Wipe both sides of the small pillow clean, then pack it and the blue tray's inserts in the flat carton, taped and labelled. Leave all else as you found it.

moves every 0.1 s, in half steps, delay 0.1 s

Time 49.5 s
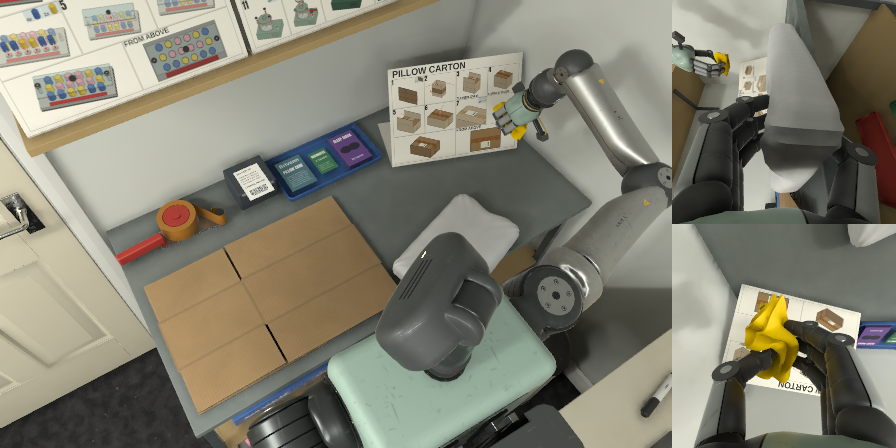C556 R619746502494590544412515456010t500488643i523509645m500516646r477510645e657697409 L580800406539509592497600492038t500537644i523479646m500482646r477485645e484788306

L497462499t500476494i500515496m500515495
L497440502502500499500t500476494r500513496
L491424512503504498500t500475494i500514496m500514495r500513496e480494526
L481416527506510499500i500514496
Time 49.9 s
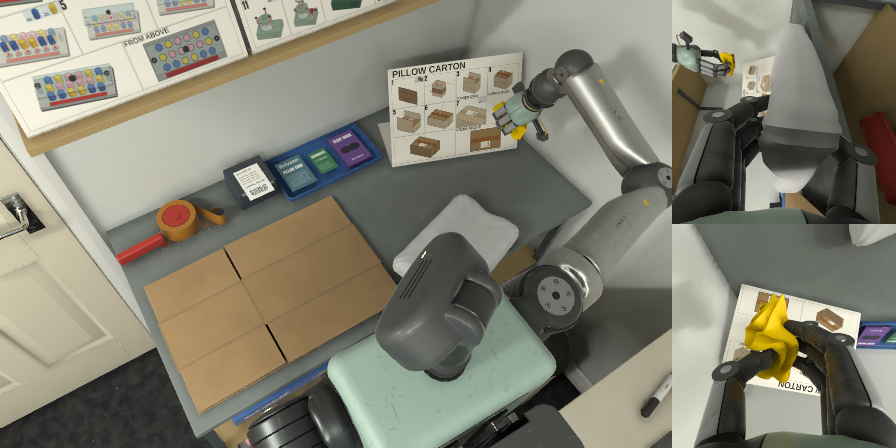C556 R619746502494590544412515456010t500488643i523509645m500516646r477510645e657697409 L579790407539509592497600492033t500535644i523482646m500485646r477488646e482788308

L472414542511514498500m500514495r500513495
L465414551516516500500t500475493i500514495m500515495
L466426548521518508500i500515495r500514495
L471446541527518519500e430458563
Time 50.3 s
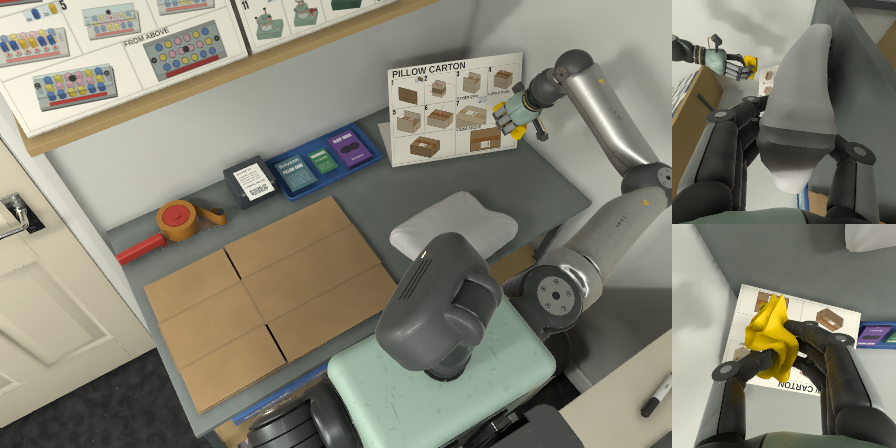C556 R619746502494590544412516456010t500488643i523509645m500516646r477510645e657697409 L573772416548502588496600500030t500534644i523484647m500486646r477489646e469783320

L474466534536518530500m500515495
L477482528541516538500t500475493m500515494r500514494
L476488526544516543500i500514495
L476486526547516544500
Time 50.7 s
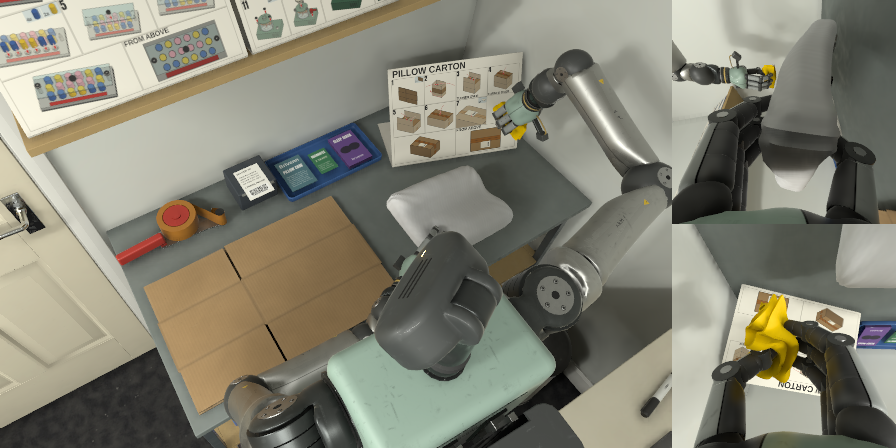C556 R619746502494590544412516456010t500488643i523509645m500516646r477510645e657697409 L568766424560493580473592528028t500533644i523485647m500487647r477490647e456773331

L477490528544514543500i500514495m500515494r500514494
L477488528544516543500e458440551
L478488525544516543500e460436550
L478488525544514543500t500475493i500514495r500514494e468438545
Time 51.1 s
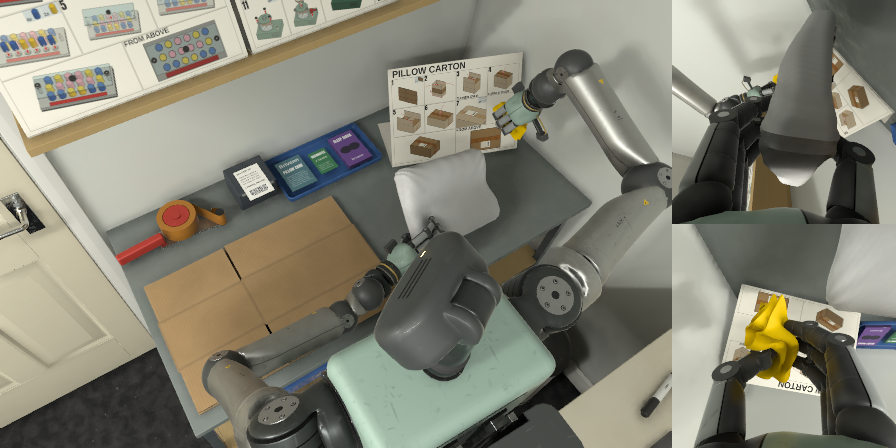C556 R619746502494590544412516456010t500488643i523509645m500516646r477510645e657697409 L563764430572491569451564559027t500532644i523486646m500488647r477490647e446760340

L479488527544514543500e473436541
L479488527544516543500m500515494
L480488526546514542500
L481490523550512540500
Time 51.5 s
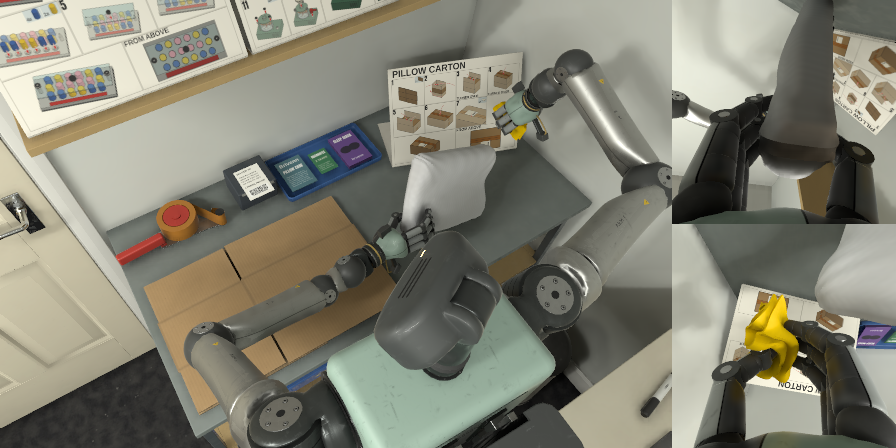C556 R619746502494590544412516456010t500488643i523509645m500516646r477510645e657696409 L560763435580495559444528578026t500532644i523486646m500489647r477490647e442750347

L486492520552512536500i500514495
L491494520554510533500r500515494
L494498517556508527500e515472529
L496500516558508526500
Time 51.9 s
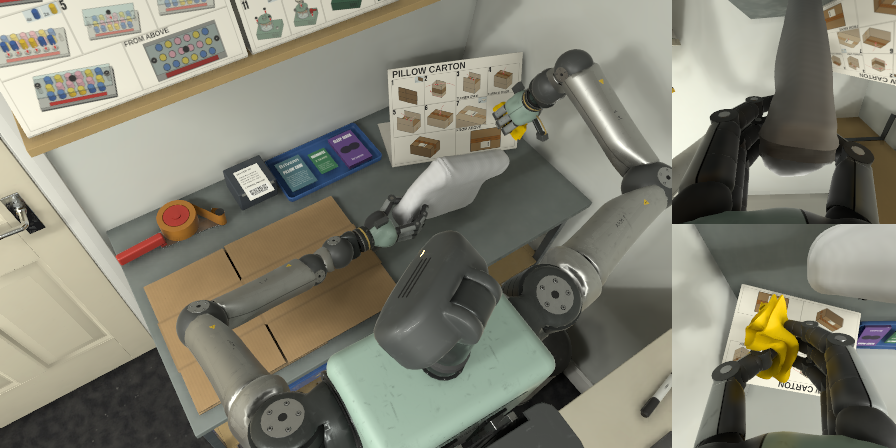C556 R619746502494590544412516456010t500488643i523509645m500516646r477510645e657696409 L557762440586498551450480584025t500531644i523487646m500489647r477490647e440739353

L496500516559508525500
L496500516559508525500
L496502516559506525500t500475493
L496500516557506524500
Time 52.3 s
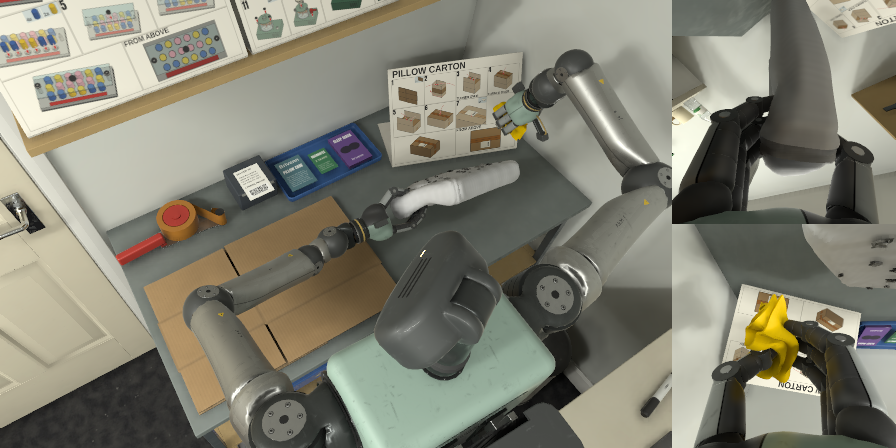C556 R619746502494590544412516456010t500488643i523509645m500516646r477510645e657697409 L556763444590495543464436568024t500531644i523487646m500490647r477491647e444734359

L496500516558508526500
L496500516558508526500i500514495m500515494r500515493
L498502515557508524500
L497506514552508525500t500475492
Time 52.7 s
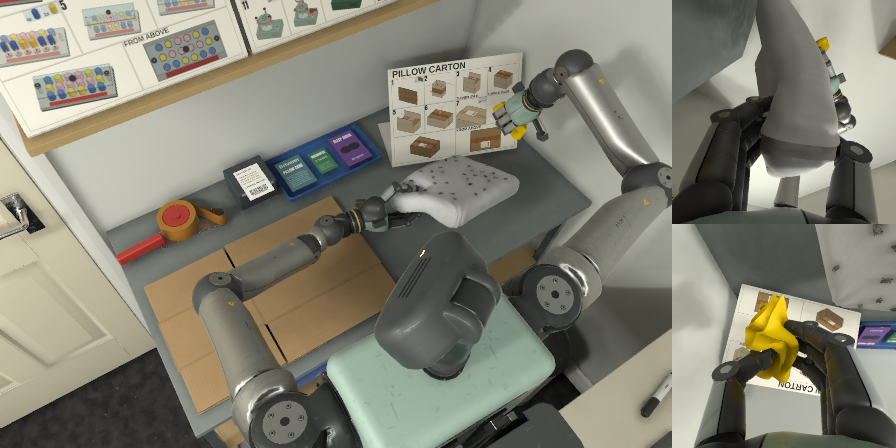C556 R619746502494590544412516456010t500488643i523509645m500516646r477510645e657696409 L555764449593497536483408535024t500531644i523487646m500490647r477491647e449730364

L497520511541508527500
L498538508528508528500
L498558504511510531500
L499572498499510533500
